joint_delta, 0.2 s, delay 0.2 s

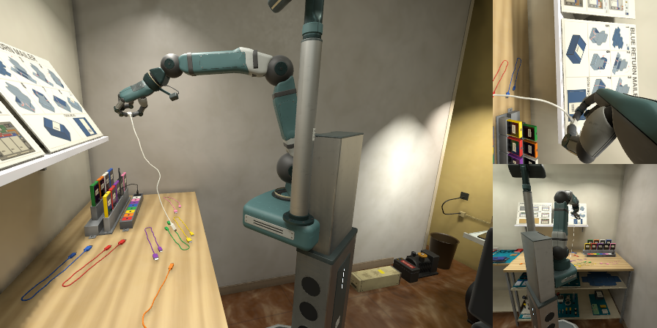R joints -40 5 90 33 -52, 523 362 482, 61 -11 -78, 19 98 1, 2, tips 20 35 106, 20 60 108, 6 45 63. Torso joints 650. Base. Camera -344 781 501, 61 -77 -20, -78 -62 3

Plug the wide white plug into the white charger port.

R587570421487498498t501513494i501487492m500500500 B500500500
